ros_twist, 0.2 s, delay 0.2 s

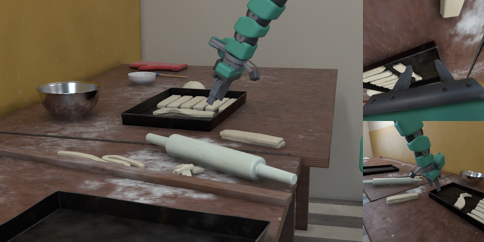R 604 274 95, 39 23 -89, -50 86 1, 59. Camera -888 1278 474, 83 -49 -24, -51 -86 -1

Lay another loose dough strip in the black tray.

twist: {linear: {x: -0.223, y: 0.015, z: 0.003}, angular: {x: -0.06, y: 0.06, z: -0.17}}
gripper: {position: 0.062}
